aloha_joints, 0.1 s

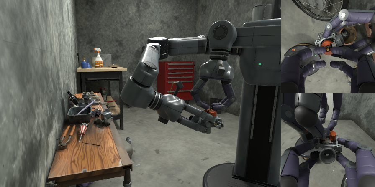R joints 85 58 -99 81 151 -97 -24, 527 -234 120, -55 71 -44, 77 64 8, 53, tips 23 -36 175, 22 36 175, -22 11 174, -22 -16 174. L joints 87 5 -88 103 82 -88 -157, 489 -221 157, 9 -9 -99, 26 -96 11, 13, tips 23 16 156, 22 -16 156, -22 -15 156, -22 15 156. Torso joints 488. Camera 1171 -130 337, -86 -47 -18, -48 88 0
[1.517, 0.094, -1.540, 1.801, 1.426, -1.533, -2.745, 0.08, 0.023, 0.016, 0.156, 0.022, -0.016, 0.156, -0.022, -0.015, 0.156, -0.022, 0.015, 0.156, 1.482, 1.019, -1.728, 1.414, 2.629, -1.691, -0.413, 0.35, 0.023, -0.036, 0.175, 0.022, 0.036, 0.175, -0.022, 0.011, 0.174, -0.022, -0.016, 0.174, 0.488]

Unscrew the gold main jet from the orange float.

[1.536, 0.104, -1.549, 1.813, 1.440, -1.519, -2.836, 0.01, 0.022, 0.011, 0.156, 0.022, -0.010, 0.156, -0.022, -0.010, 0.156, -0.022, 0.010, 0.156, 1.486, 1.021, -1.726, 1.416, 2.632, -1.694, -0.409, 0.25, 0.021, -0.012, 0.168, 0.027, 0.004, 0.163, -0.017, -0.002, 0.168, -0.021, -0.009, 0.171, 0.485]
